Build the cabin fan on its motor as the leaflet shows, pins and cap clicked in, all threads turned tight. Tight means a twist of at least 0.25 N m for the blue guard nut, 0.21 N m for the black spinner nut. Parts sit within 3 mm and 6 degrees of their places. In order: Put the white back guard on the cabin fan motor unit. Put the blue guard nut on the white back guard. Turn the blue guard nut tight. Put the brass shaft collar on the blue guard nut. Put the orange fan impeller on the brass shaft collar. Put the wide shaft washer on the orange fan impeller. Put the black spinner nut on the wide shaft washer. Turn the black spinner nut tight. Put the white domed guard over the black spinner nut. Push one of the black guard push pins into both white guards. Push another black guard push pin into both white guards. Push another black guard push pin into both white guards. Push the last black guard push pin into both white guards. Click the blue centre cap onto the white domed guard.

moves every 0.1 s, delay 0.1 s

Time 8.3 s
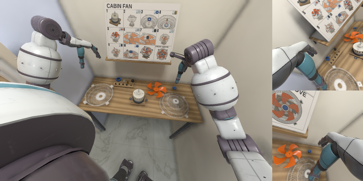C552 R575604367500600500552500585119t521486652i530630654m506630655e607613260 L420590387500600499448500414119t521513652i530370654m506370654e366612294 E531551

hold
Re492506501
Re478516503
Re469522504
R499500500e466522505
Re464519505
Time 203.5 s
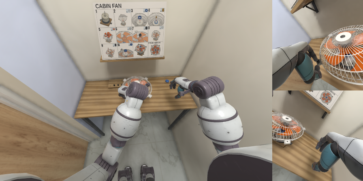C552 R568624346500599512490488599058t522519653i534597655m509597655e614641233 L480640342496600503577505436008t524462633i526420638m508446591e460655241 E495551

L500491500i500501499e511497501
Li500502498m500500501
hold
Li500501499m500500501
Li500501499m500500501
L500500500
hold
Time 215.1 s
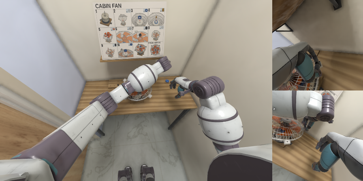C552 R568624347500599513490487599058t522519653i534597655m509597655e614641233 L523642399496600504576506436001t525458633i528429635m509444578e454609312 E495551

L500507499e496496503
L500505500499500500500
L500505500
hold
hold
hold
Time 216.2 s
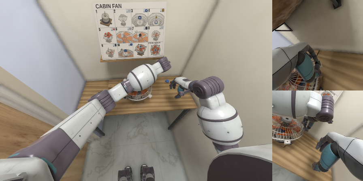C552 R568625347500599512490488599058t522519653i534597655m509597655e614641233 L523643398496600503577506436003t525459632i528428635m509444578e452606314 E495551

L500500500
L500493500t500501500i500499500e497492506
L501486499t500501500i500499500e493484510
L506488494500502500500t500503500i500498500e493484510
L511498489499504499500i500498500e497493504
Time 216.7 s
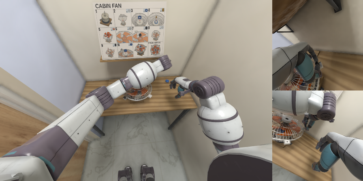C552 R568624347500599513490487599058t522519653i534597655m509597655e614641233 L524639397496600504576506435005t525461632i528426635m509444578e450601317 E495551

L509505491499503499500
L505506496t500500501i499498500m500501506
L502509498i499498500m500502509
L500511499i499498500m500502509
L500510500t499499500m500501508
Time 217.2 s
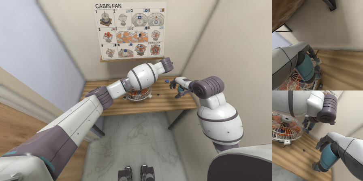C552 R568624347500599512490488599058t522519653i534597655m509597655e614641233 L526643395496600503574505433007t525462633i527423635m509446588e450602316 E495551

L500509501m500500506
hold
L500501500
L500493500
L500487500
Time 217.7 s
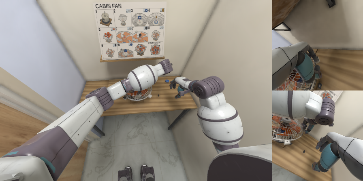C552 R568624347500599512490488599058t522519653i534597655m509597655e614641233 L527644395496600503574505433007t524461633i527422635m509446592e450603316 E495551

L500484500
L500486499
L500492499
L500498500
hold
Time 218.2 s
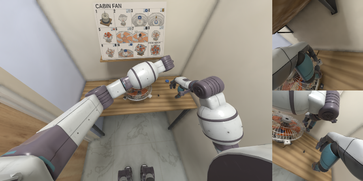C552 R568625347500599512490488599058t522519653i534597655m509597655e614641233 L527638395497600503574505433007t524461633i527422635m509446592e450601317 E495551

hold
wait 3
L502492497t500503500i499497500e496488507
L504484494500501500500e493481511
L502481491500505500500e489485508
L499487487499509500500e483495503
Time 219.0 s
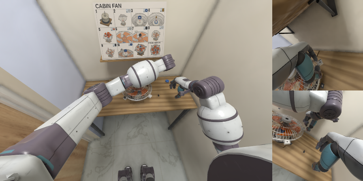C552 R568624347500599513490487599058t522519653i534597655m509597655e614641233 L528634393496600504573505432010t524463633i526420635m509446592e447596320 E495551

L495491487500513500500
L494495487500516500500
L493497487499517500500
L493497486499517500500
L493498486500516500500
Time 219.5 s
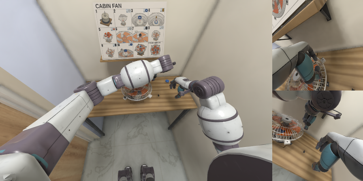C552 R568624347500599513490488599058t522519653i534597655m509597655e614641233 L525630386497600504552505415011t524464633i526419635m509446592e433596319 E495551

L493498486500516500500e469497496
L493498486499517499500e469495496
L493497487499517499500
L493498488499516500500
L494498489499514500500
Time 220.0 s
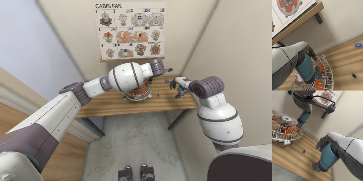C552 R568625347500599512490488599058t522519653i534597655m509597655e614641233 L521629378498600505520506402011t524464633i526419635m509446592e417594317 E495551

L495499492500510499500
L497500494500507499500
hold
L500500499499501500500
L500500500
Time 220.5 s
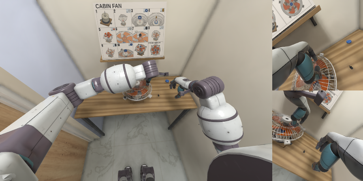C552 R568624347500599512490488599058t522519653i534597655m509597655e614641233 L520628375499600506509506401011t524464633i526419635m509446592e412594315 E495551

hold
hold
hold
Le502506498
Le506519491
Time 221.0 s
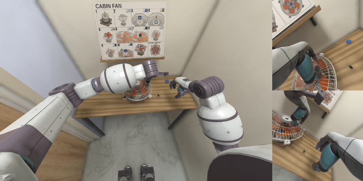C552 R568624347500599513490488599058t522519653i534597655m509597655e614641233 L520628375499600505508505400011t524464633i526419635m509446592e412595315 E495551

Le511529486
Le514531484
Le515531483
Le516530483
Le518529483
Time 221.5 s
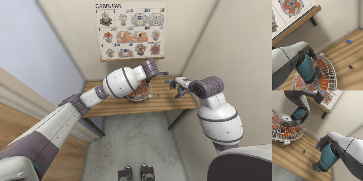C552 R568625347500599512490488599058t522519653i534597655m509597655e614641233 L520628375500600504508504400011t524464633i526419635m509446592e419611306 E495551

Le519528482
Le521526481
Le521524482
L500501500e514516488
Le506507495
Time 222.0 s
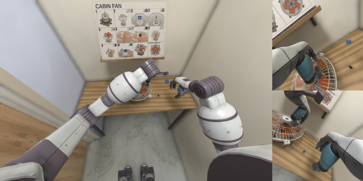C552 R568625347500599512490488599058t522519653i534597655m509597655e614641233 L520628375500600504508504400011t524464633i526419635m509446592e429624297 E495551

hold
hold
hold
L498499500
L489497500501502500500
